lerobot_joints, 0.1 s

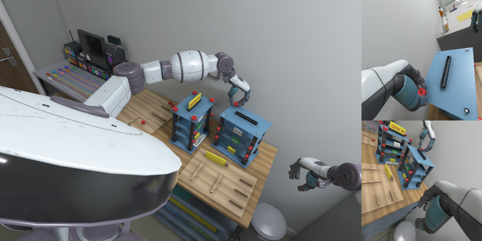R joints 119 59 -111 101 99 -40 -9, 732 -244 197, 1 0 -100, 67 74 1, 31, tips 22 32 153, 33 84 154, 9 83 154. L joints 105 40 -82 72 93 -59 -13, 899 194 267, 0 0 -100, -73 68 0, 19, tips 22 -38 153, 33 -76 154, 9 -78 154. Torso joints 513. Base. Camera 68 -180 890, 54 51 -67, 72 -69 5
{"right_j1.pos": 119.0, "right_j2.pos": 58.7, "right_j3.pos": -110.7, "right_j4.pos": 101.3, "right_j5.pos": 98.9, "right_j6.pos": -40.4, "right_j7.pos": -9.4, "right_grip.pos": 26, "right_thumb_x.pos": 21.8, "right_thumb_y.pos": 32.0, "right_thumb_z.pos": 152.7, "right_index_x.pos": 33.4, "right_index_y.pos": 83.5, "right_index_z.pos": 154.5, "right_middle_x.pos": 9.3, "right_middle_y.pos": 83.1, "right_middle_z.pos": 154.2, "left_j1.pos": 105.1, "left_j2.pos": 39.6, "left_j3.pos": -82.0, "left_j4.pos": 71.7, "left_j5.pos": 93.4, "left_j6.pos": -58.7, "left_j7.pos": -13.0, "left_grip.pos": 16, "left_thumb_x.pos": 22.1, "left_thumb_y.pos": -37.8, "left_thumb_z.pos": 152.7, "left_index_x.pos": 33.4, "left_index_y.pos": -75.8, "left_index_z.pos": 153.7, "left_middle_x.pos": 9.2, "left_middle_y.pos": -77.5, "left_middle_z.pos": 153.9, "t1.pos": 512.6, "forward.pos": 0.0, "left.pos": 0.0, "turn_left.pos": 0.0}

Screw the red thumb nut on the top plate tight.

{"right_j1.pos": 118.9, "right_j2.pos": 58.7, "right_j3.pos": -110.8, "right_j4.pos": 101.3, "right_j5.pos": 99.0, "right_j6.pos": -40.4, "right_j7.pos": -9.5, "right_grip.pos": 26, "right_thumb_x.pos": 21.7, "right_thumb_y.pos": 32.2, "right_thumb_z.pos": 152.6, "right_index_x.pos": 33.4, "right_index_y.pos": 83.4, "right_index_z.pos": 154.5, "right_middle_x.pos": 9.3, "right_middle_y.pos": 83.1, "right_middle_z.pos": 154.2, "left_j1.pos": 102.3, "left_j2.pos": 35.5, "left_j3.pos": -75.4, "left_j4.pos": 62.1, "left_j5.pos": 103.3, "left_j6.pos": -68.1, "left_j7.pos": -39.5, "left_grip.pos": 3, "left_thumb_x.pos": 22.0, "left_thumb_y.pos": -49.4, "left_thumb_z.pos": 149.6, "left_index_x.pos": 32.7, "left_index_y.pos": -71.3, "left_index_z.pos": 152.6, "left_middle_x.pos": 9.1, "left_middle_y.pos": -71.6, "left_middle_z.pos": 151.9, "t1.pos": 513.1, "forward.pos": 0.0, "left.pos": 0.1, "turn_left.pos": 0.0}
